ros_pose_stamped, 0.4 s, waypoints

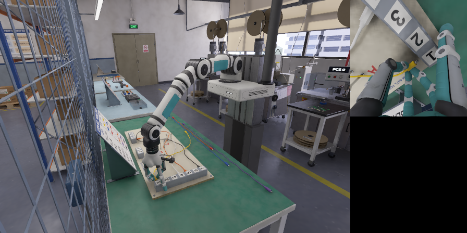R 697 257 841, 0 0 -100, 99 -15 0, 8, tips 0 -12 145, 98 -32 141, 7 9 145, -7 9 145, -89 -29 145. Base. Camera 883 987 1443, -36 -86 -36, -92 40 -4
pose: {position: {x: 0.6972, y: 0.2571, z: 0.8408}, orientation: {x: -0.758, y: -0.653, z: 0.000, w: 0.002}}
gripper: {position: 0.0076}
thumb: {thumb_x: 0.0000, thumb_y: -0.0123, thumb_z: 0.1451}
index: {index_x: 0.0977, index_y: -0.0319, index_z: 0.1415}
middle: {middle_x: 0.0069, middle_y: 0.0094, middle_z: 0.1450}
ring: {ring_x: -0.0070, ring_y: 0.0092, ring_z: 0.1449}
little: {little_x: -0.0889, little_y: -0.0291, little_z: 0.1447}
base: {forward: 0.0000, left: 0.0000, turn_left: 0.000}

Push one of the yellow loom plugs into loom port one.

pose: {position: {x: 0.6982, y: 0.2604, z: 0.8406}, orientation: {x: -0.756, y: -0.655, z: 0.000, w: -0.001}}
gripper: {position: 0.0000}
thumb: {thumb_x: 0.0000, thumb_y: 0.0038, thumb_z: 0.1341}
index: {index_x: 0.0994, index_y: -0.0325, index_z: 0.1403}
middle: {middle_x: -0.0013, middle_y: -0.0025, middle_z: 0.1360}
ring: {ring_x: 0.0020, ring_y: -0.0018, ring_z: 0.1359}
little: {little_x: -0.0890, little_y: -0.0292, little_z: 0.1446}
base: {forward: 0.0000, left: -0.0001, turn_left: 0.000}
